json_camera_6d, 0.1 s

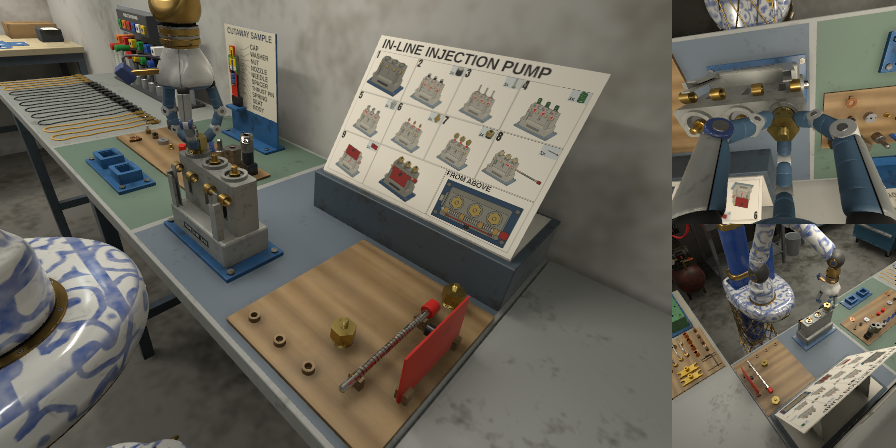R -252 -156 666, -6 84 54, -16 -55 82, 26, tips 0 -22 145, 18 10 146, -18 11 145. Base. Camera 1237, 7 -84 -54
{"arm": {"position": [-0.252, -0.156, 0.666], "rotation": [-0.986, 0.037, -0.162, -0.156, -0.546, 0.823], "gripper": 0.026, "thumb": [0.000, -0.022, 0.145], "index": [0.018, 0.010, 0.146], "middle": [-0.018, 0.011, 0.145]}, "base": [0.000, 0.000, 0.000]}

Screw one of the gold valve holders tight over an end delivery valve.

{"arm": {"position": [-0.252, -0.156, 0.665], "rotation": [-0.952, -0.210, 0.223, 0.301, -0.505, 0.809], "gripper": 0.012, "thumb": [0.000, -0.009, 0.139], "index": [-0.001, 0.000, 0.135], "middle": [-0.002, 0.000, 0.136]}, "base": [0.000, 0.000, 0.000]}
